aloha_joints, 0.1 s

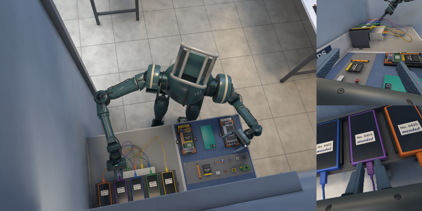R joints 82 62 -86 89 -105 39 15, 637 -328 989, 72 23 -66, 30 -95 0, 20. L joints -16 25 42 116 115 -83 97, 349 320 1000, 55 -83 -7, -80 -50 -35, 110. Torso joints 390. Base. Camera 690 -162 2515, -33 0 -94, -13 99 5
[-0.287, 0.436, 0.741, 2.031, 2.010, -1.451, 1.688, 1.00, 1.432, 1.079, -1.498, 1.551, -1.832, 0.688, 0.261, 0.18, 0.390, 0.000, 0.000, 0.000]

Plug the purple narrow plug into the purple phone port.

[-0.287, 0.435, 0.742, 2.032, 2.011, -1.452, 1.688, 1.00, 1.439, 1.091, -1.493, 1.564, -1.825, 0.699, 0.260, 0.24, 0.390, 0.000, 0.000, 0.000]
